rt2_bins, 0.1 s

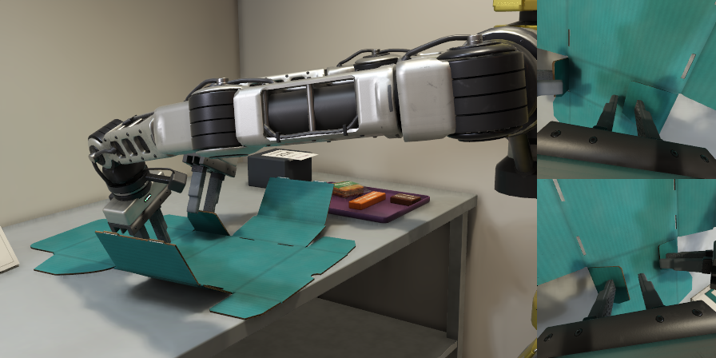R 608 -27 62, 0 41 -91, -2 91 41, 40. L 612 97 29, 1 -42 -91, -2 91 -42, 30. Base. Camera -148 971 406, 51 -83 -23, -86 -52 -3

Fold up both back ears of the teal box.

0 128 131 123 128 128 128 185 128 128 128 128 128 128 185 128 128 128
